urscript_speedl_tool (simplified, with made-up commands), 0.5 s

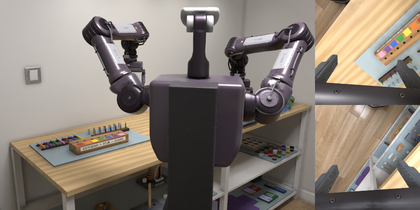R 364 358 1431, 0 100 0, -98 0 19, 110. L -128 287 1509, 0 100 0, -98 0 19, 110. Base. Camera 621, 0 24 97, 100 0 0

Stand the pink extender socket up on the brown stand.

right: speedl(in_tool([0.000, 0.001, 0.000, 0.00, 0.00, 0.00]), a=5)
right: rq_move(0)
left: speedl(in_tool([0.000, 0.001, 0.000, 0.00, 0.00, 0.00]), a=5)
left: rq_move(0)
set_base([0.002, 0.166, -0.376])
